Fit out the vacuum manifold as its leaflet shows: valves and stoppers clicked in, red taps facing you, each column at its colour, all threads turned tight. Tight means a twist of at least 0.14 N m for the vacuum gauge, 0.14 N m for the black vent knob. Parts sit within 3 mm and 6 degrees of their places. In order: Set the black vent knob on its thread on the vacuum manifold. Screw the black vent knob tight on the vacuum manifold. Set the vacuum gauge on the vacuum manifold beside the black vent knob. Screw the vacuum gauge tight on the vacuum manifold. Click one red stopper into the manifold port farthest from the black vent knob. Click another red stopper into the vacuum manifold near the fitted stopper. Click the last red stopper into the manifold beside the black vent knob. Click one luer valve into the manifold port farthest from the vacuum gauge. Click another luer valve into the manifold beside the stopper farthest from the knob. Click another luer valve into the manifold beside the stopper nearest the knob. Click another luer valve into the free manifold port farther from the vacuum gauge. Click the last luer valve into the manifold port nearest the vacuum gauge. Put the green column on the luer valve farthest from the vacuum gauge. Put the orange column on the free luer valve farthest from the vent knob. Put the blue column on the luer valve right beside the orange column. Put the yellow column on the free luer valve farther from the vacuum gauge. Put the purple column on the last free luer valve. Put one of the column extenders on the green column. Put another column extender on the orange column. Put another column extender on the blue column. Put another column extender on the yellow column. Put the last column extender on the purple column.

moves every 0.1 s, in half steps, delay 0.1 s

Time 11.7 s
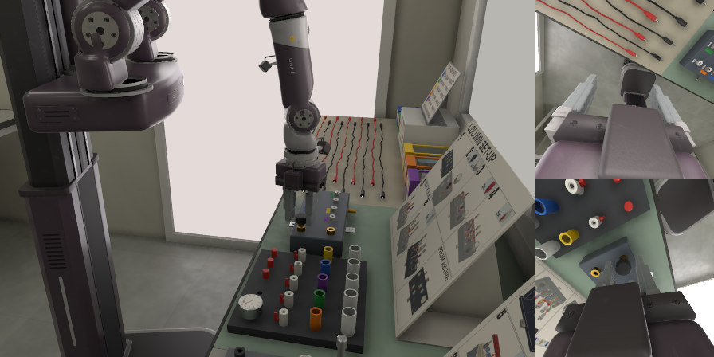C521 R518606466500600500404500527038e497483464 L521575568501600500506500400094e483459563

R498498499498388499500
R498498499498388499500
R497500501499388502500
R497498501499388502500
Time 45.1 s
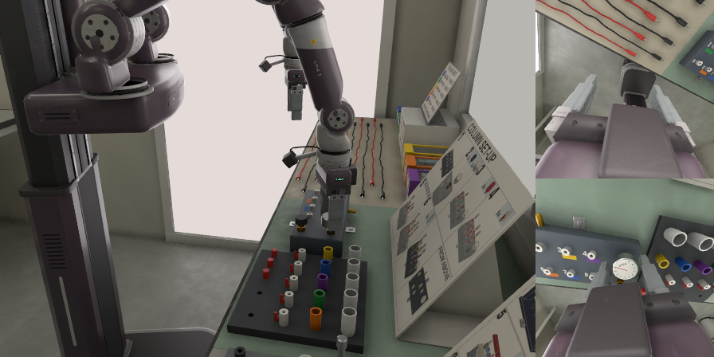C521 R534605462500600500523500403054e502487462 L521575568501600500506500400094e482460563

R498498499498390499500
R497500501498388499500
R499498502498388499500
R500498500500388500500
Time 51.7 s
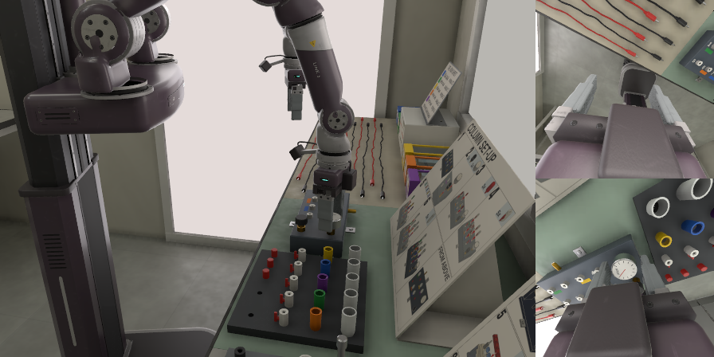C521 R534606462500600501473501404054e501487461 L521575568501600500506500400094e482460563

R497498501498388499500
R498498499497388501500
R498498499497388501500
R498498499500388500500
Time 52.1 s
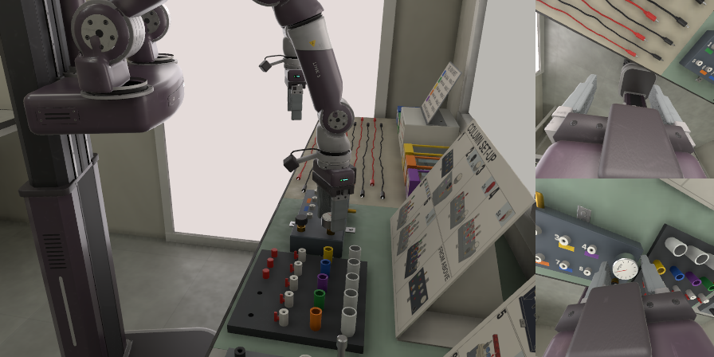C521 R534606462500600500551500414054e501487462 L521575568501600500506500400094e482460563

R497498501500390500500
R497498501500390500500
R497498501498388499500
R498498499498390499500
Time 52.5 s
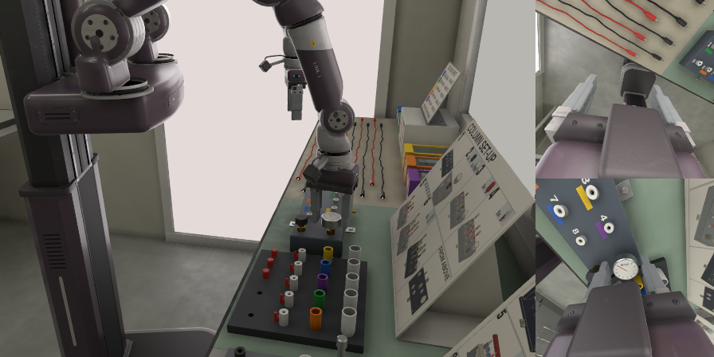C521 R534606462500600500597500477054e501487461 L521575568501600500506500400094e482460563

R498498499498388499500
R498498499500390500500
R498498499500388500500
R500498500500388500500
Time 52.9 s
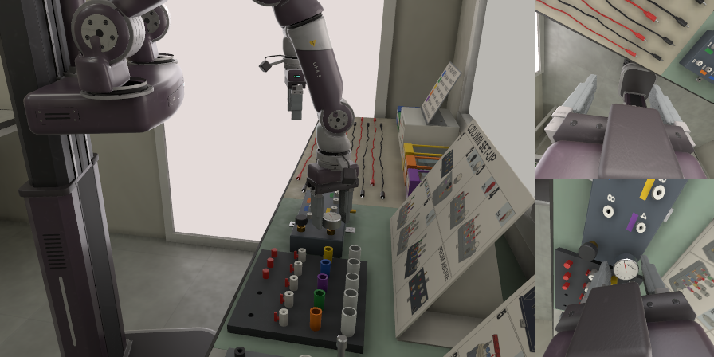C521 R534606462500600500589500546054e501487461 L521575568501600500506500400094e482460563

R499498502498396499500
R497498501498434499500
hold
hold
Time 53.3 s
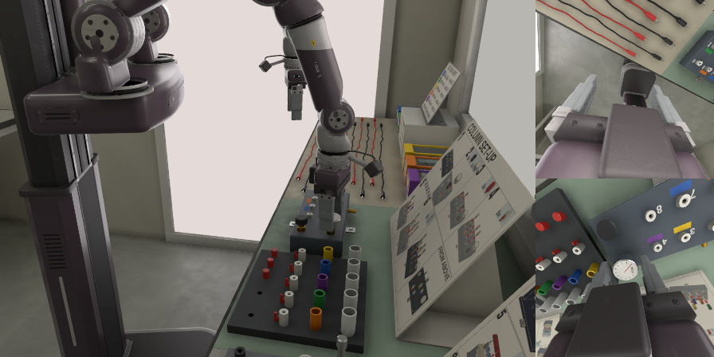C521 R534606462500600500538500592054e501487462 L521575568501600500506500400094e482460563

R498498499500500500483
hold
hold
hold
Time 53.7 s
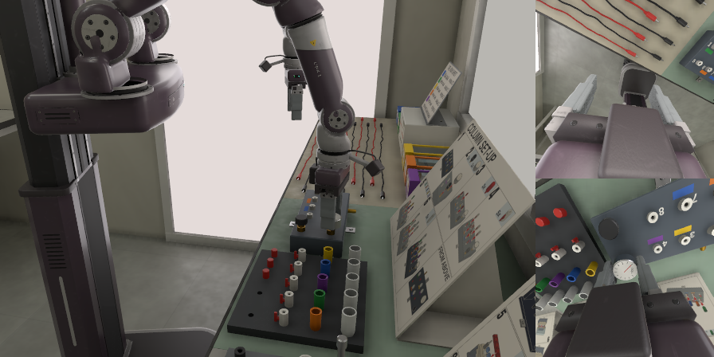C521 R534606462500600500538500593041e501487462 L521575568501600500506500400094e482460563

hold
hold
R498500499500546500500
R498500499502590501500
R498500499503610499500
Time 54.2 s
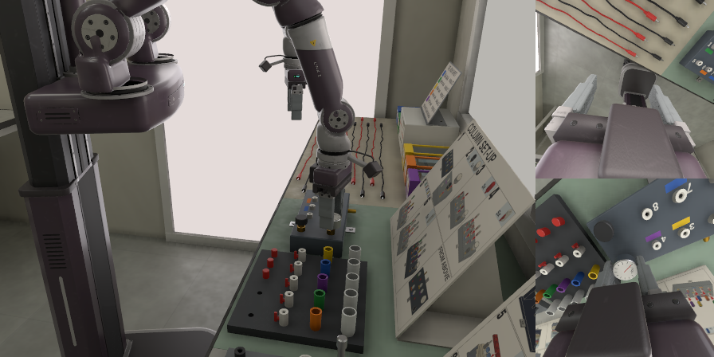C521 R534606462500600500556500583041e501487462 L521575568501600500506500400094e482460563

R497500498501612498500
R497500498500612500500
R497500498500612500500
R497500498501612498500
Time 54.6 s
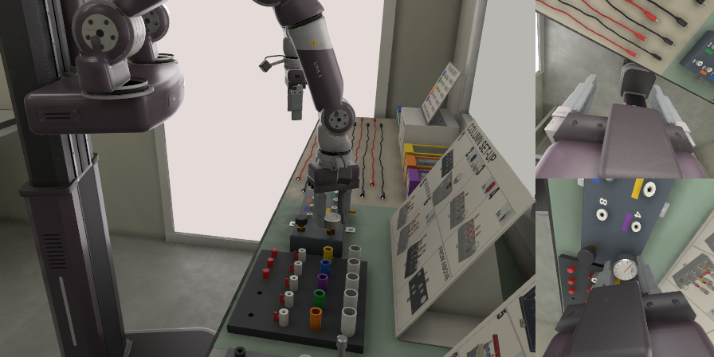C521 R534606462500600500600500507041e501487462 L521575568501600500506500400094e482460563

R497500498503612499500
R497500498503612499500
R497500498500612500500
R494500498500612500500
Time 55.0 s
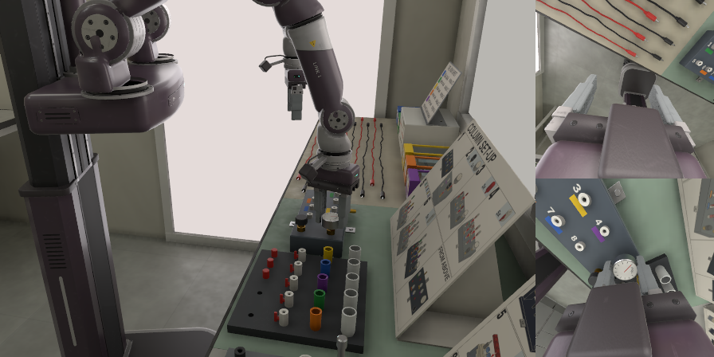C521 R534606462500600500573500432041e501487461 L521575568501600500506500400094e482460563

R494500498502612501500
R494500498502612501500
R494500498502612501500
R494500498502610501500
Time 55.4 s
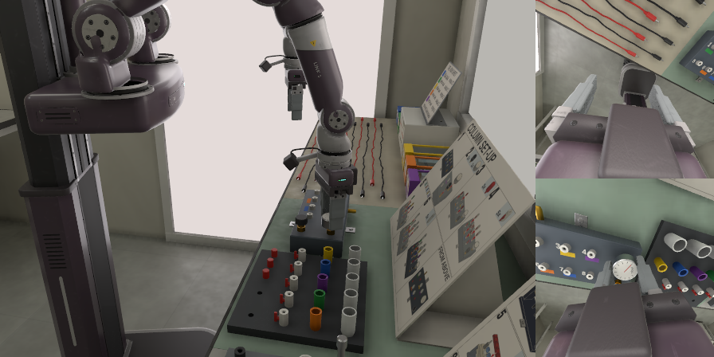C521 R534606462501600499502499400041e501487462 L521575568501600500506500400094e482460563

R496500499502610501500
R494500501503612499500
R494500501503612499500
R494500501503612499500
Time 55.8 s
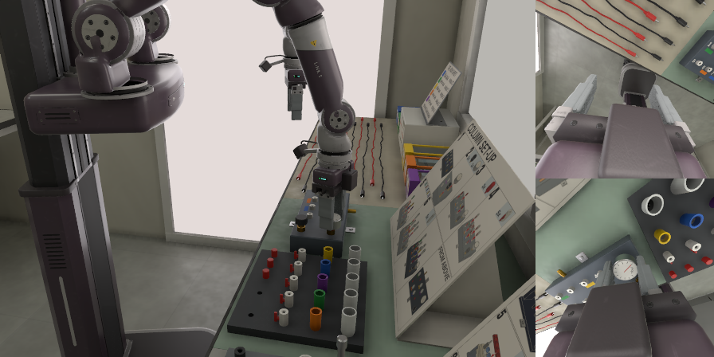C521 R534606462500600499429500429041e501487462 L521575568501600500506500400094e482460563

R494500501503612499500
R494500501503610499500
R494500501503612499500
R494500501503612499500
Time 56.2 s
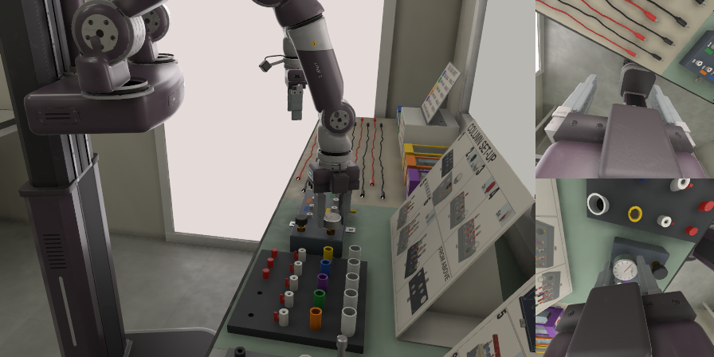C521 R534606462500600499400500492041e501488462 L521575568501600500506500400094e482460563

R497500501501612498500
R497500501500612500500
R497500501500614500500
R497500501501612498500
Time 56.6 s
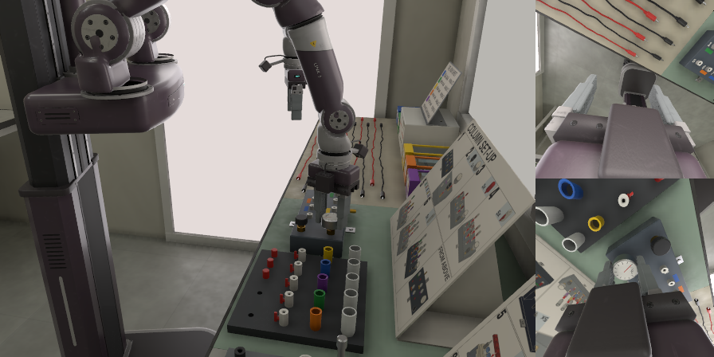C521 R534606462500600500426500567041e501488461 L521575568501600500506500400094e482460563

R497500501501604498513
R497500501500566500500
hold
hold
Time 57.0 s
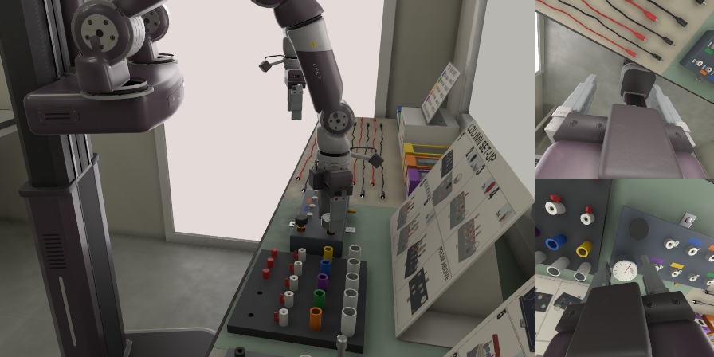C521 R534606462500600500477500597054e501488462 L521575568501600500506500400094e482460563

R500496500501492498500
R498496499500454500500
R498498499500414500500
R497500501500394500500
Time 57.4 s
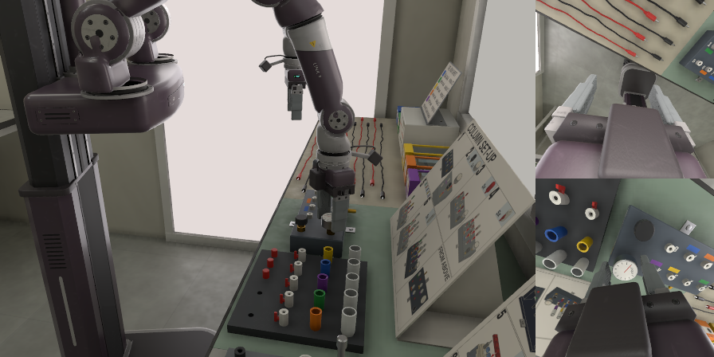C521 R534606462500600500456500590054e501488461 L521575568501600500506500400094e482460563

R498498499500390500500
R498498499498388499500
R500498500498388499500
R497498501500388500500
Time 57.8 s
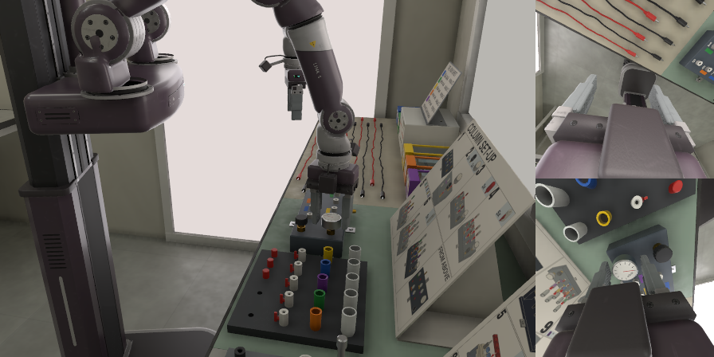C521 R534606462500600500405500531054e501488461 L521575568501600500506500400094e482460563

R497498501500388500500
R497498501500390500500
R497498501500390500500e509500501 Le501502503
R498498499500388500500
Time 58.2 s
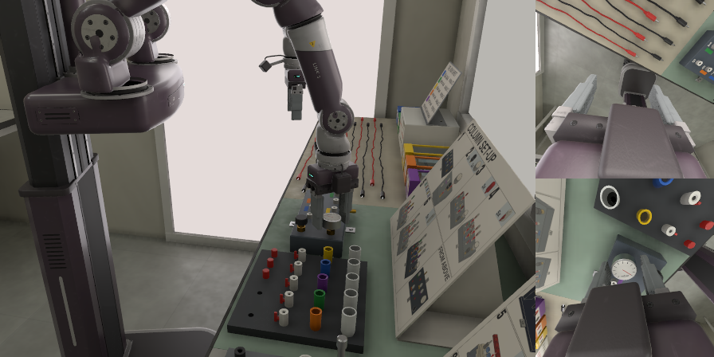C521 R534606462500600500417500445054e502487461 L521575568501600500506500400094e482460563

R498500499498388499500
R497500501498390499500
R497498501497388501500
R497498501499388502500
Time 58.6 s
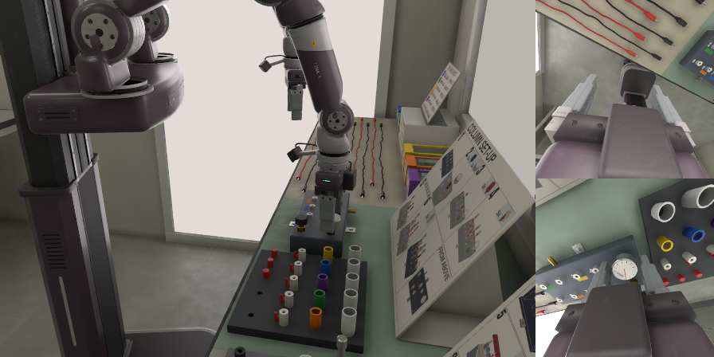C521 R534606462500600500483500401054e502487462 L521575568501600500506500400094e482460563

R498498499500390500500
R498498499500388500500
R498498499498388499500
R497498501498390499500
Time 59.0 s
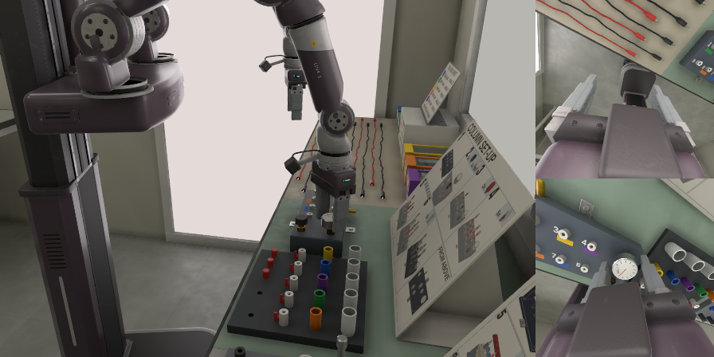C521 R534606462500600500560500420054e502487461 L521575568501600500506500400094e482460563

R497498501498390499500
R499498502500388500500
R500498500500388500500
R498498499498388499500
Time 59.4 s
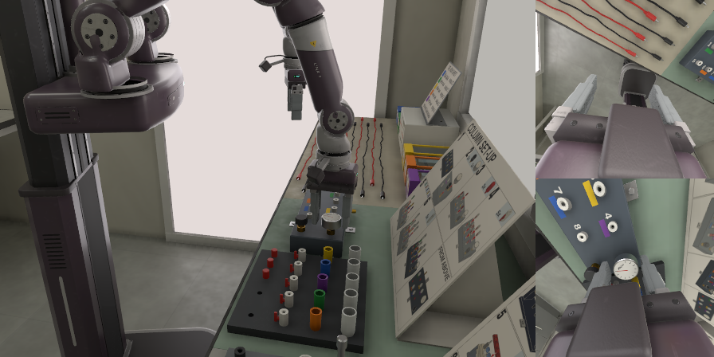C521 R534606462500600501599500487054e502487461 L521575568501600500506500400094e482460563

R498498499498388499500
R497498501498388499500
R498498499500390500500
R498498499500390500500
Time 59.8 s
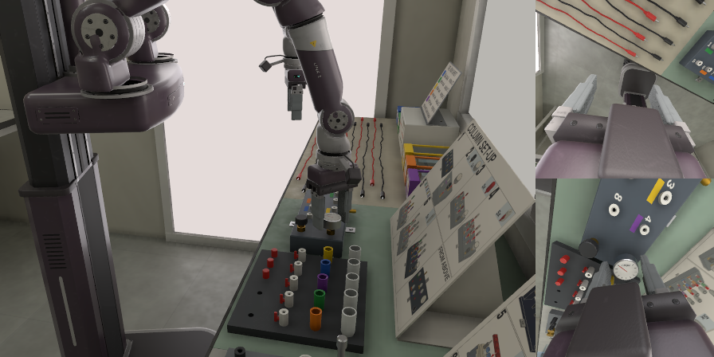C521 R534606462500600500578500563054e502487461 L521575568501600500506500400094e482460563

R498498499498396499500
R497498501498434499500
R499498502500474500500
hold
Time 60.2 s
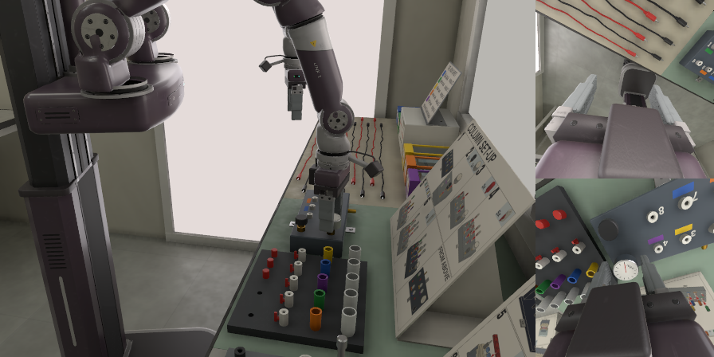C521 R534606462500600500538500592054e502487462 L521575568501600500506500400094e482460563

R498500499500500500483
hold
hold
R498498499500502500500
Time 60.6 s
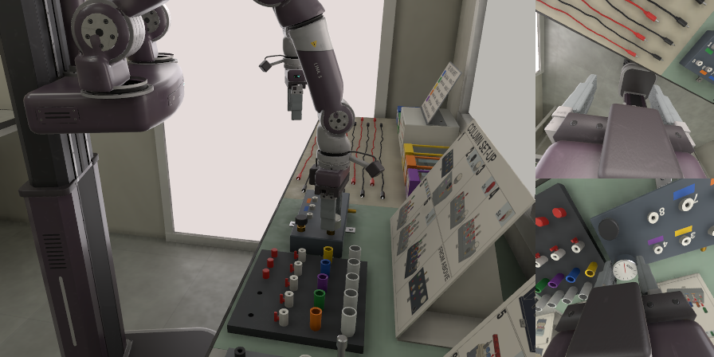C521 R534606462500600500537500593040e502487462 L521575568501600500506500400094e482460563

hold
hold
R498498499500544500500
R498498499500586500500
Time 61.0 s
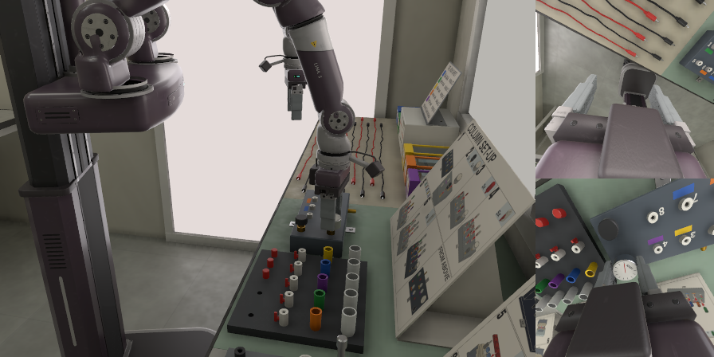C521 R534606462500600500548500588040e502488462 L521575568501600500506500400094e482460563

R498498499500606500500
R497498498501608498500
R497498498501608498500
R497498498502606501500
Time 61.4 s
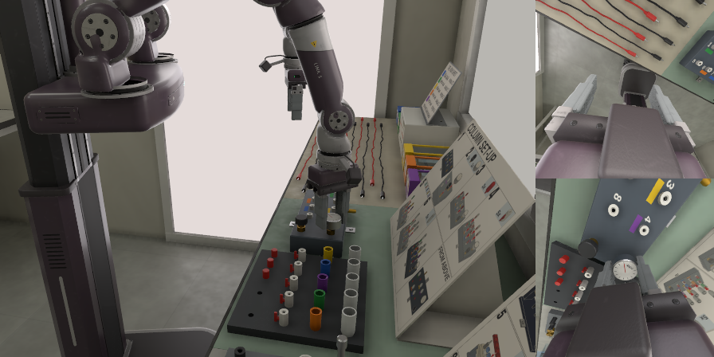C521 R534606462500600500592500538040e502487462 L522575568501600500506500400094e482460563

R497498498502608501500
R496498499500608500500
R496498499500608500500
R496498499502608501500
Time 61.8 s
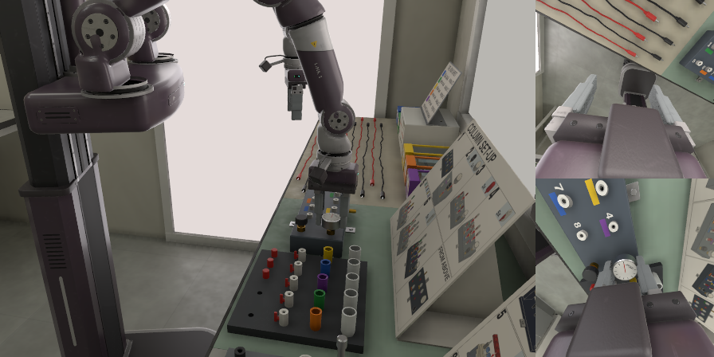C521 R534606462500600500589500454040e502487462 L522575568501600500506500400094e482460563

R496498499502608501500
R496498499500606500500
R496498499500608500500
R496498499502608501500
